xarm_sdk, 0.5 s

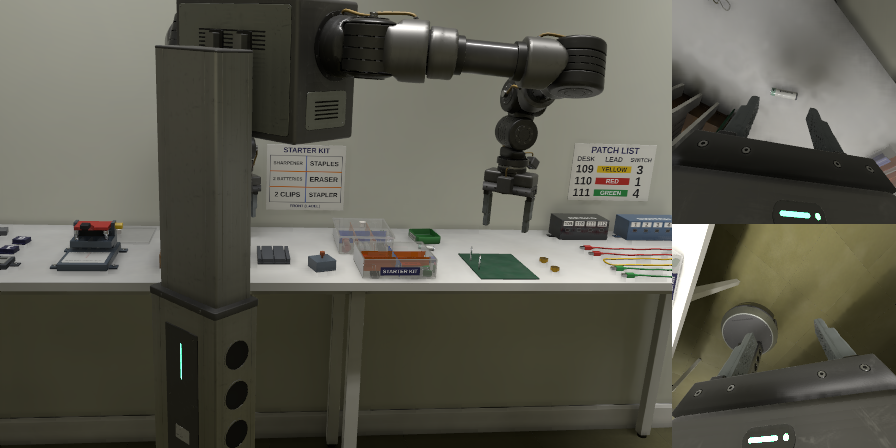R 441 -391 1033, 0 0 -100, 12 -99 0, 81. L 428 484 880, 0 0 -100, 95 -30 0, 66. Base. Camera -972 -1056 1431, 74 61 -27, 65 -76 4
right.set_servo_cartesian([441.0, -390.7, 1033.5, -180.0, -0.1, 6.9])
right.set_gripper_position(626)
left.set_servo_cartesian([428.3, 484.3, 879.9, -179.9, 0.3, 72.5])
left.set_gripper_position(514)
base.move(0.0, 0.0, 0.0)

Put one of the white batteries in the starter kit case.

right.set_servo_cartesian([441.3, -390.5, 1033.4, -180.0, -0.1, 6.9])
left.set_servo_cartesian([428.0, 485.2, 818.8, -180.0, 0.3, 72.9])
